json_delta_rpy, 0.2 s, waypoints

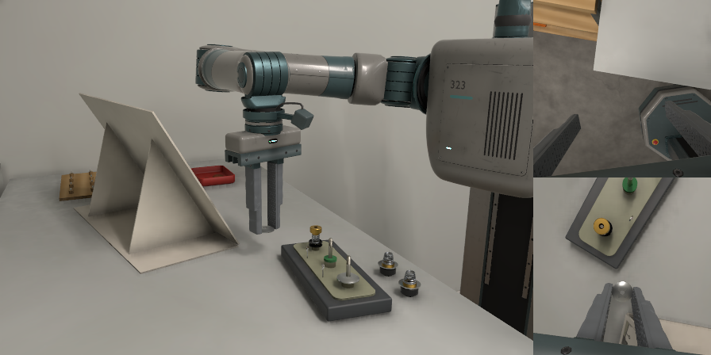R 554 -153 59, 0 -1 -100, 100 0 0, 29. L 446 372 198, 0 0 -100, 0 -100 0, 128. Base. Camera 1051 489 361, -60 -76 -26, -79 62 -1

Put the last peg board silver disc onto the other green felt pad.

{"right": {"position": {"x": -3.0, "y": 40.6, "z": 31.2}, "rotation": {"roll": -0.1, "pitch": 0.1, "yaw": 0.0}, "grip": 0.01}, "left": {"position": {"x": 0.1, "y": 0.4, "z": -0.3}, "rotation": {"roll": -0.1, "pitch": 0.0, "yaw": 0.0}}, "base": {"forward": 0.0, "left": 0.1, "turn_left": 0.0}}
